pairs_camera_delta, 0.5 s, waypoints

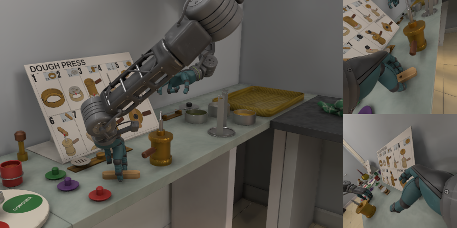R 6 -87 1386, -20 66 -73, -98 -6 21, 80, tips 15 -1 124, 23 94 125, 7 95 125, -10 40 66. L -139 160 1023, 12 95 28, 7 28 -96, 39, tips 15 -20 124, 24 -73 125, 7 -73 125, -10 -40 66. Base. Camera 1215, 1 -96 -28

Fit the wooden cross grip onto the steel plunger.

R: position x=+0 y=+0 z=+0 grip=-1 thumb thumb_x=+0 thumb_y=+0 thumb_z=+0 index index_x=+0 index_y=+1 index_z=+0 middle middle_x=+0 middle_y=+0 middle_z=+0 ring ring_x=+0 ring_y=+0 ring_z=+0 | L: position x=+0 y=+1 z=+0 rotation rx=-0.1 ry=-0.3 rz=+0.0 grip=-23 thumb thumb_x=+0 thumb_y=-12 thumb_z=+0 index index_x=+0 index_y=+12 index_z=+0 middle middle_x=+0 middle_y=+11 middle_z=+0 ring ring_x=+0 ring_y=+0 ring_z=+0 | base forward=+0 left=+0 turn_left=+0.0
